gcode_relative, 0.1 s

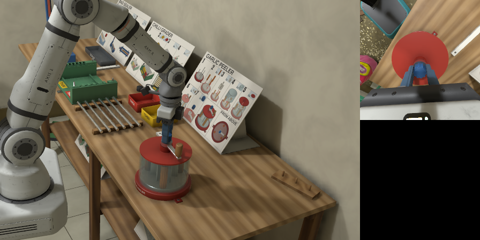R 511 68 187, 0 0 -100, 59 81 0, 29. Camera 57 -1136 933, 34 82 -47, 94 -33 9

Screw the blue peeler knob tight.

G91 G1 X-0.1 Y-0.4 Z-0.1 A-0.1 B-0.2 C-11.1 S0.8
